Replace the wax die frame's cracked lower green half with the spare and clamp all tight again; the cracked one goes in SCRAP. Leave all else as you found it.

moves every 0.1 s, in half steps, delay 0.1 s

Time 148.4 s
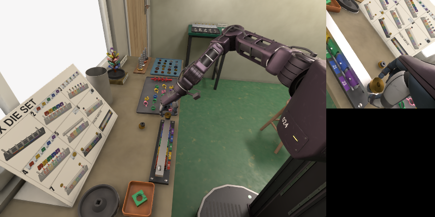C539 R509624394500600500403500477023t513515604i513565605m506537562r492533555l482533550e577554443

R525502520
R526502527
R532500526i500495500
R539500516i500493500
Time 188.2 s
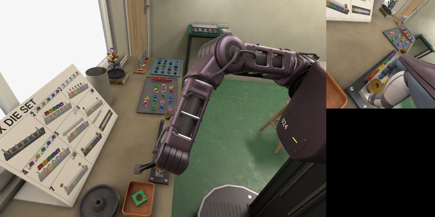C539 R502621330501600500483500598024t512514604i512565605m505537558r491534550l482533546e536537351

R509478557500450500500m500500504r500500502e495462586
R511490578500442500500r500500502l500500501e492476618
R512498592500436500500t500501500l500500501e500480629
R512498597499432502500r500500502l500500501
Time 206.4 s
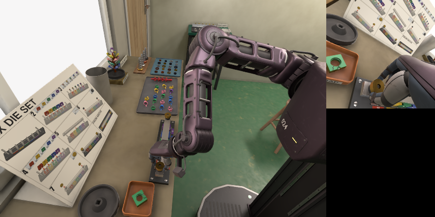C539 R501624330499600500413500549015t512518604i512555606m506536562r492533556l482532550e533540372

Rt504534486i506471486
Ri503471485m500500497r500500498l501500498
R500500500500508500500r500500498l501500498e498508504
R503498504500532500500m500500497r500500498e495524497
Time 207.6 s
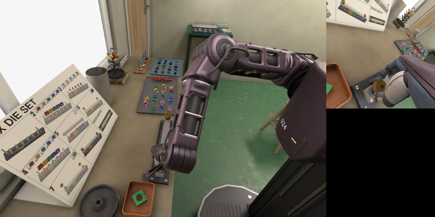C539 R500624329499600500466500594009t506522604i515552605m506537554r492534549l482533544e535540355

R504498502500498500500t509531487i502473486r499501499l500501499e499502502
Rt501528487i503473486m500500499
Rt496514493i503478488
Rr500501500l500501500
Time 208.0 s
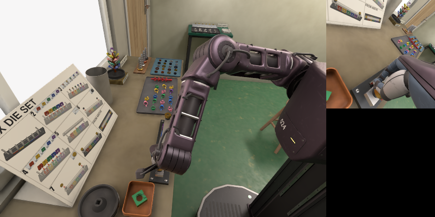C539 R498624330498600500470500595000t520542598i515545602m506538553r492535547l482534543e535540354

Rt496513494i504477488
R503498499500500500500i504477487
Rt496514493i504476486
R505498498t497515492i505476486
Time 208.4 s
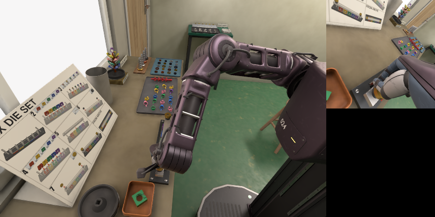C539 R498624330498600500469500595000t520542599i514544603m506537552r492536547l482535543e535541354

Ri505476486r500501499
R501500498500500500500
Ri505475485
Rt496516491
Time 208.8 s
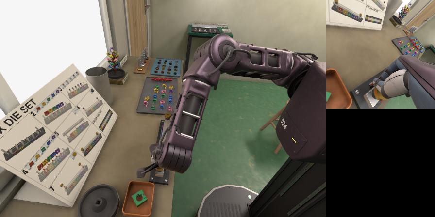C539 R498624330498600500469500595000t521542600i514543603m506537552r492536547l482535543e535541354

Rt497515490i505477486
hold
R501498498
Ri504478487
R503500499t497514490i504479487
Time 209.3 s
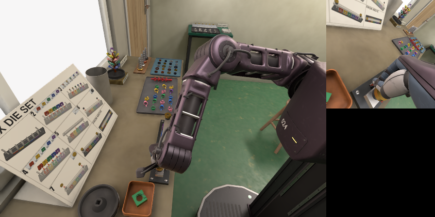C539 R498624330498600500469500595000t521542599i515542603m506537552r492536547l482535543e535541354

hold
Rt498513490i503481488
R508498497t498509493i502486492m500500501r500500501
R516498495501500498500t495493500i498503501m500498503l501499503
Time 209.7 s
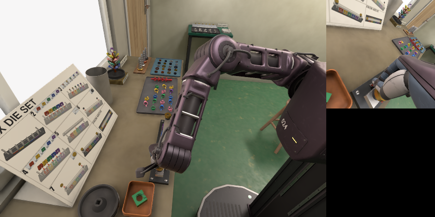C539 R498624330498600500469500595000t522541598i515541602m506537552r492536547l482535543e535541354

R517498493t493475504i495522505m499499507r500497505l501498505
Rt493471504i495526505m499500507r500498504l501498506
R508500497t494475503i496525502m500500506r500499503
R491498500t496488501i498512500m500500504r500500502l500499502
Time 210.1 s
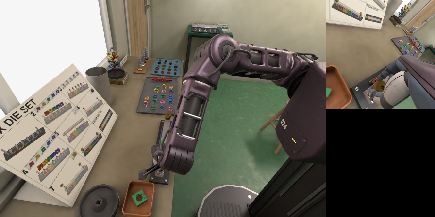C539 R500624329499600500469500595020t516517602i511564608m505536559r492534551l482533548e535541354

R478500500t498498501i499502500l500500501
R473500499t500502501r500500502
R478496500t500503501i500499500
R481490501i500499500r500500502
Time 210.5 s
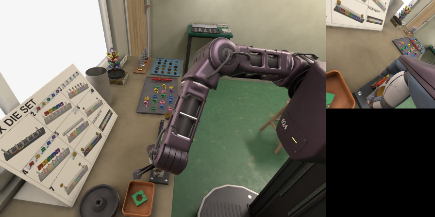C539 R495624329499600500469500595028t513512603i510569608m505536562r492534554l482533550e535543353

R491478500t500502501e506482497
R503464499e509466496
R522464496e511460497
R540478494
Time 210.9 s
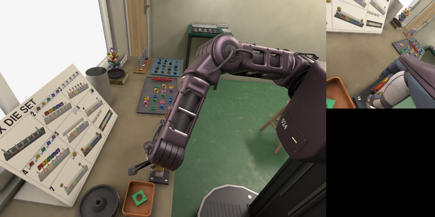C539 R495618329499600500469500595026t513514604i511568608m505536563r492534555l482533550e536538353

R539494495
Rt499501500
R507500499
hold
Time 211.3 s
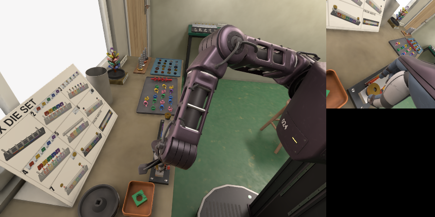C539 R500618329499600500469500595025t513514604i511568608m505536563r492534555l482533550e537535353

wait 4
R502498501
hold
hold
R503500499
hold
R503498499t500496500i500508499
R503488499500494500500t500506499m500500498r500500499l500500499
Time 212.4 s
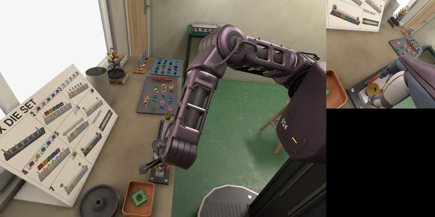C539 R500618329499600500469500595026t513514604i511570608m505536563r492534555l482533550e537535353

R503476499500486500500t500494500i500510498m500501500r500500501l500499500
R503462499498476499500i500503499r500500501l500500501e504472527
R507450499499468497500i500499500m500500501l500500501e505466537
R516440499501464498500i500496501e510456541
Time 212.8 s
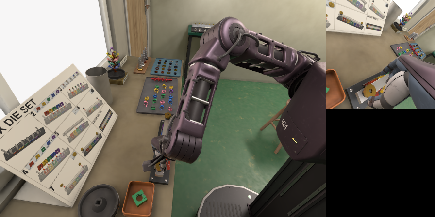C539 R500613328499600499459500591034t512510604i511577606m505537562r492534556l482533550e537532355

R531434496501462498500t501509500i501497501m500500499r500500499l500500499e518446539
R549432492500462500500t502523497i502485501m500500497r500500497l500500498e526438536
R564434491500464500500t503533491i503472497l501500498e530438534
R560444493500472500500t502525492i502475496m500500497r500500498l501500498e529448527
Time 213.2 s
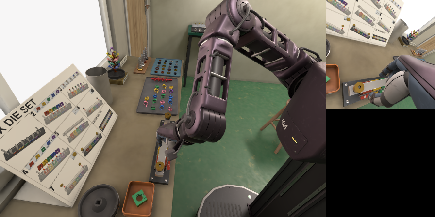C539 R509598328500600500435500576006t514529602i513560607m505537560r492534553l482533549e542519365

R546458495500480500500t499479503i499516499m500500502r500500502l500500501
R525476495501488498500t498481506i498513501m500500502r500500502
Rt498474504i499518500
Rm500500501r500500501
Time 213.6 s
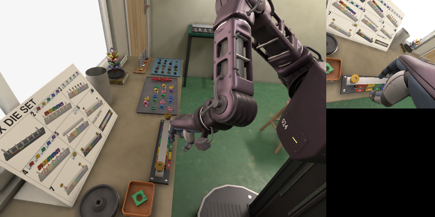C539 R515592327500600500427500569022t513517604i512566606m505537561r492534555l482533550e545514367

Rm500500501
Rt500496500
R497508501500496500500
R487526502500488500500i500499500e483524511
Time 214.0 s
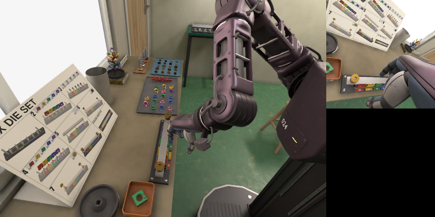C539 R515593327500600500428500569033t513508604i512572606m505537562r492534555l482533550e545514367

R475550505500478500500e467548523
R462570507499470502500i501499499e463562528
R457584509499464502500e467562523
R455588508500462500500e472560519
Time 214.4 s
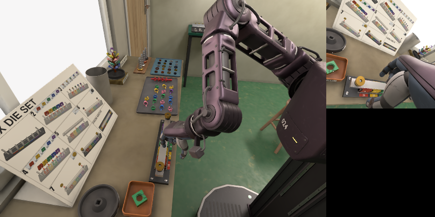C539 R509603328500600500418500557033t513508604i513571605m505537562r492534555l482533550e540521370

R460584508500462500500t500506500i500495500e475556516
R469578506499466502500i500494500e479554518
R482566504499474502500e482554522
R493548501t500503500i500497500e484552517
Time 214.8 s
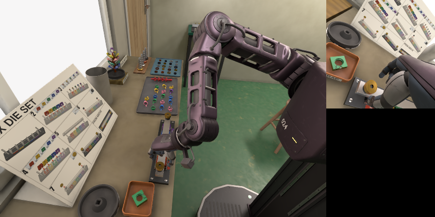C539 R502619330500600500406500535026t513513604i513566605m505537562r492534555l482533550e535532374

R498526499t501511499i501489499m500500499r500500499l500500499e491534513
R501510498500498500500t500504500i500496500m500500501r499500500l500500501
Rt500503500i500496500m500500501l500500501
Rt499497501i499498501r500500501
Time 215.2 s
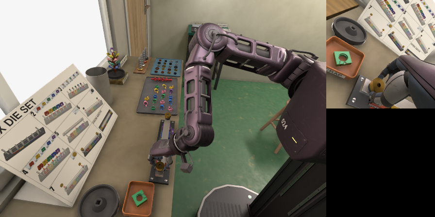C539 R501624330501600500405501531016t513519604i513559605m505537562r491534555l482533550e533540376

hold
Rt500498500i500496500
Ri500494500
Rt501507499i501494499
Rt501519496i502483494m500500498r500500498l501500498
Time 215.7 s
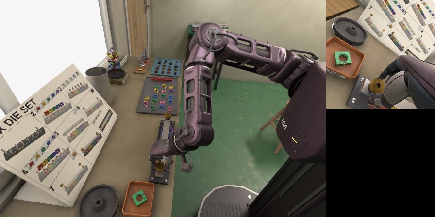C539 R501624330500600500405501531016t513518604i513556606m505537563r492534556l482533550e533540376

R503500499500504500500t503529490i505473487m500500497
R503500499500518500500t503531488i506470485r500500497
R504498497500536500500t503531488i506469485m500500497l501500498
R504498497502548501500t504531487i506470485r500500498
